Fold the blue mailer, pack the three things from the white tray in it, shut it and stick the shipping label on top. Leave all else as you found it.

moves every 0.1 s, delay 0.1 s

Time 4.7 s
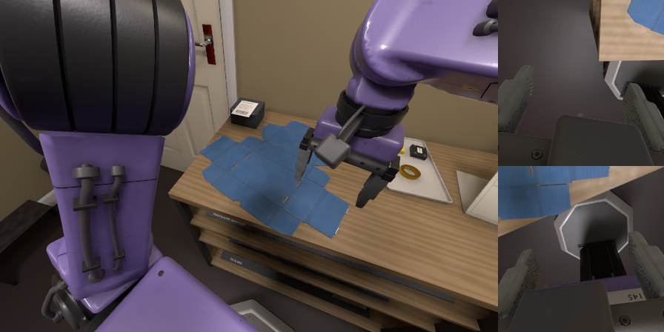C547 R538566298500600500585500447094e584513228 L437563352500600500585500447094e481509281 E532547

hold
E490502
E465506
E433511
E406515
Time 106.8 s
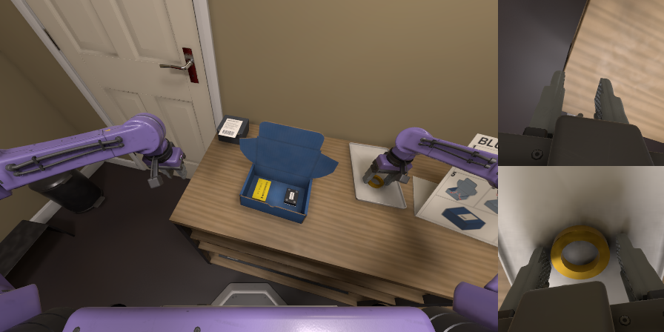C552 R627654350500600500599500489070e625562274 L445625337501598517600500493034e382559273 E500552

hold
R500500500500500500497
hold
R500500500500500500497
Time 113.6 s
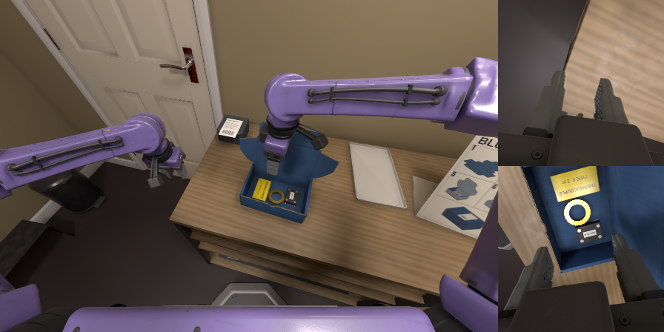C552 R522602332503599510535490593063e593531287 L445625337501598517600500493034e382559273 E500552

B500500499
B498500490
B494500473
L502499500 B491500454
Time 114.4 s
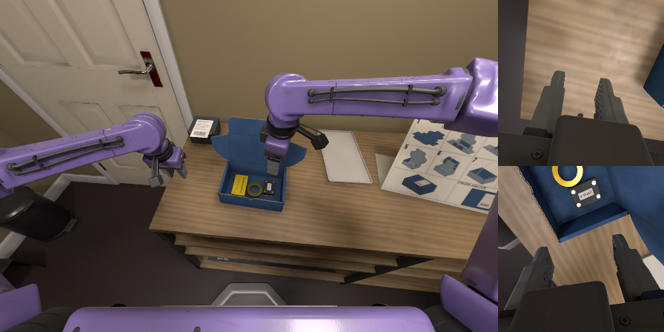C552 R523603332503599510535490593063e591531290 L445625338501598517600500493034e380559271 E500552

B494500471
R498500500 L498500500
R498500501 L498501500
L498501500
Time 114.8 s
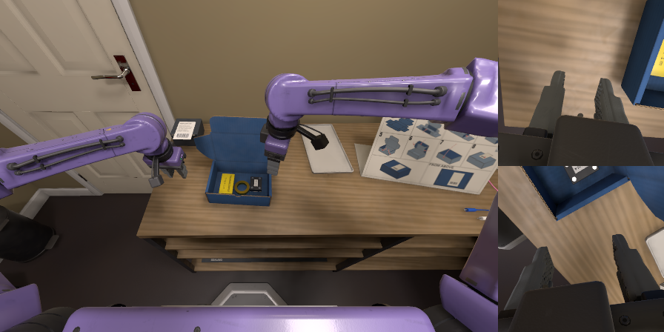C552 R522603332503599510535490593063e593531287 L445625338501598517600500493034e382559274 E500552

hold
L500499499
hold
hold
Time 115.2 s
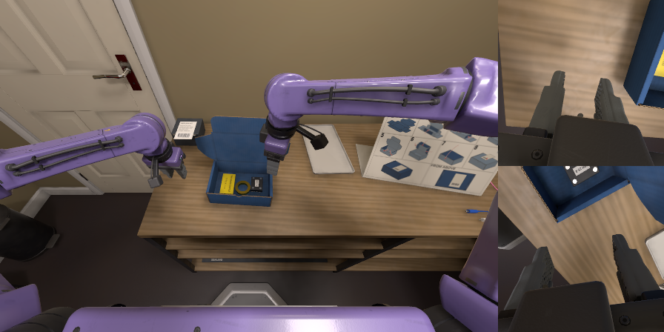C552 R522603332503599510535490593063e593531288 L445625337501598517600500493034e382559273 E500552

hold
R486485507505497500497 L523505498505500500500
R472469515510494499500 L547511497510500499500
R462459522514492499500 L561518495512500499500e525497532
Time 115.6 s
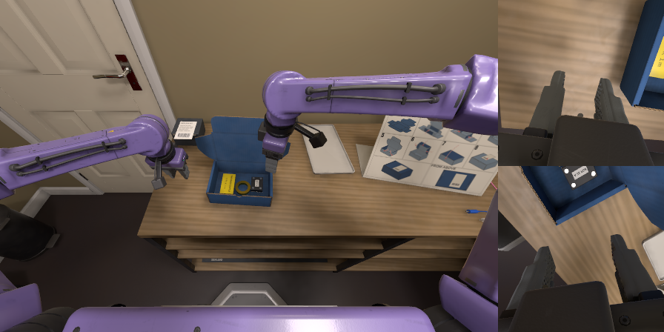C552 R520600334503599513533487593060e592530287 L450626337501598521600500494034e383559274 E500552

R463460527514491498500 L558523495512500499500e529501534
R469468538514490498500 L541533497509500499500e524509528
R479478549514488497500 L523540498e515515519
R489490558512487496500 L508533500
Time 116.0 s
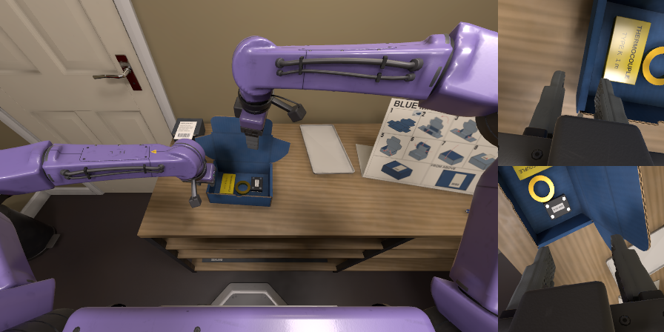C552 R507586345503595530521470593060e580526288 L468636336501594533600501494034e392559286 E500552

R496497558510487495500e485519518 L502519500501501499466
R500500540507491496500e491516514 L500507500
R502501519e498508507
hold
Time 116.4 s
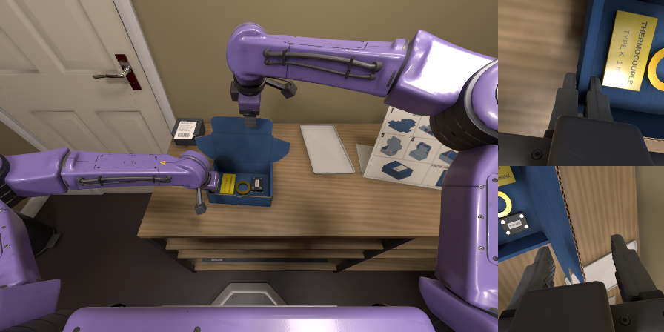C552 R505584362503591541506459591060e574531294 L469643336502594534600500493012e394563288 E500552

hold
hold
R500500500 L500501500
L500503500
L500504500
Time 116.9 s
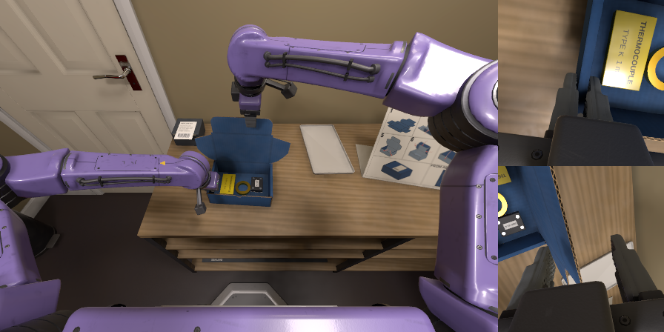C552 R505585363503591542506458591060e574532294 L469643336503594534600500493011e394563288 E500552

hold
L500505500
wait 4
R500500502
hold
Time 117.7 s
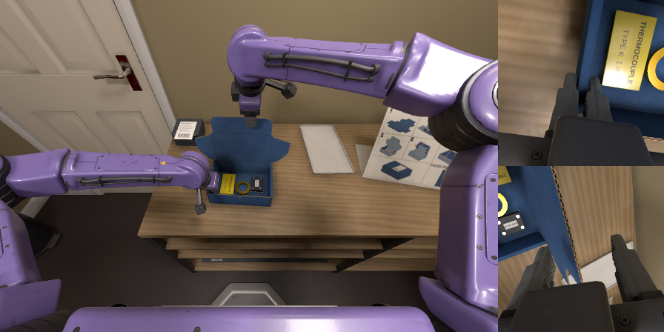C552 R505585363503591542506458591060e574532295 L469643336503594534600500493011e394563289 E500552

hold
hold
R500518500500500500494
R499534499501500500467
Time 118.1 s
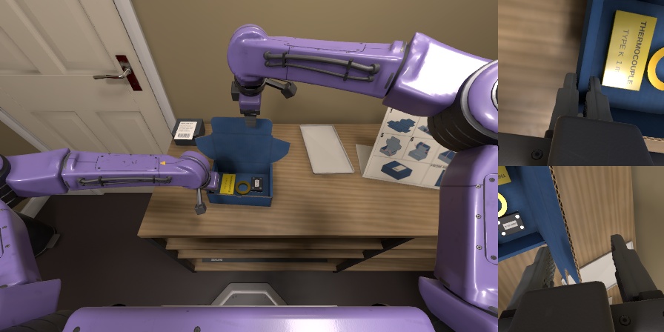C552 R505585364503591542506458591060e574532295 L469643336503594535600500493011e394563289 E500552

R500539500502500500500
R500530500504500500493e504508504
R500517499512500499500e505500499
R500508498520500498495e504491493
